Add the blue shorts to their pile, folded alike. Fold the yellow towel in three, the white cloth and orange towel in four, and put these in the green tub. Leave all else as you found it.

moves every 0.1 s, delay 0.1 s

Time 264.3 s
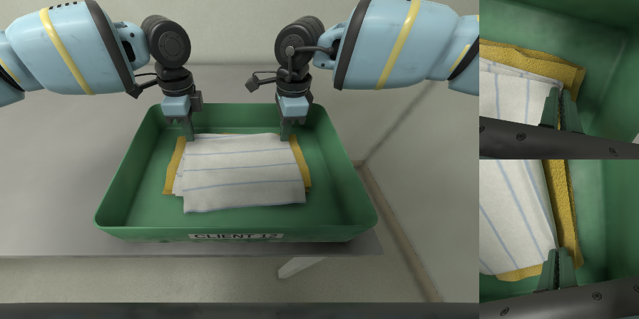C552 R528585334506600492500508600004e585521291 L467585334500600493500507600005e405526291 E500552

hold
L499500500
L499499499
R500495496e501500500 L500494496e499493499
R500489491499500500500e503492497 L500489491499500500500
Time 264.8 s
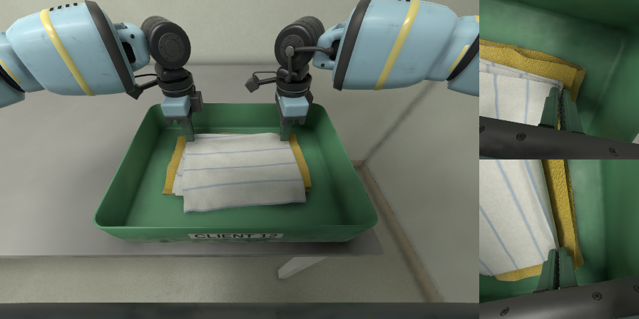C552 R528584334506600493500507600004e585521291 L467584334500600493500507600005e405525290 E500552

R500482485497500500500 L500482485497500500500
R500478482496500500500 L500478482496500500500
R501478480496500500500 L500478480496500500500
R501478480496500500500 L500478480496500501500
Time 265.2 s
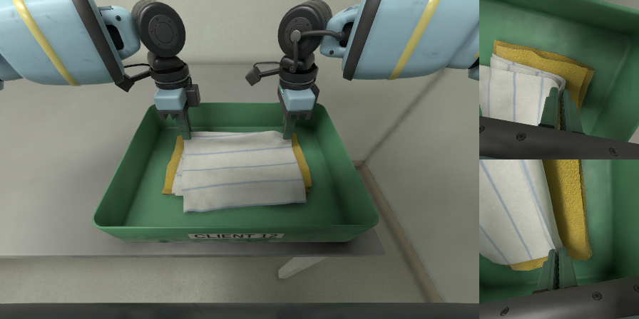C552 R528577328505599489500511599004e588516289 L467577328500599489500511599005e403521288 E500552

R500478480496500500500 L500477480496500500500
R500478480496500500500 L500478479496500500500
R500478479496500500500 L500478479496500500500e497487495
R501478479496500499500 L501478479496500500500
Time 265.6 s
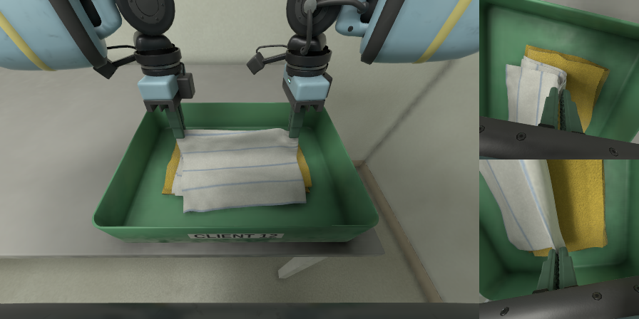C552 R528566318505598483499517598004e590511286 L467566318500599483500517599005e401516286 E500552

R501477479496500500500 L500478479495500500500
R500478479495500500500 L500479479495501500500
R500478479495500500500 L500478479495500500500
R500479478495500499500e502487493 L500478478496500500500
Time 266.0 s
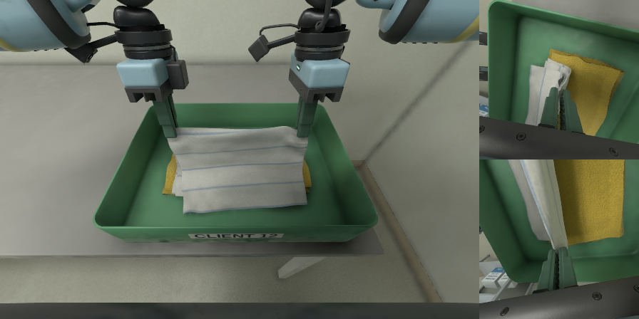C552 R528557309505597476499524597004e592507284 L467557309500597476500524597005e399513284 E500552

R500480477495500500500 L500480477496500500500
R500481477495500500500 L500481477495500500500
R501483477495500500500 L500483477495500500500e497490494
R501484476495500500500 L500484476495500500500
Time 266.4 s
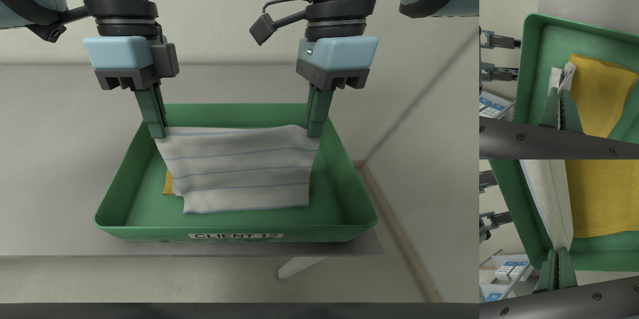C552 R528549300505595471499529596004e594503281 L467550300500596471499529596005e398509282 E500552

R501485474495500500500 L500485474495501500500
R500486473495500499500 L500486473495501500500
R500487473495500499500 L500487473495500500500
R500489474495500500500e505493493 L500489473495500500500e496493494
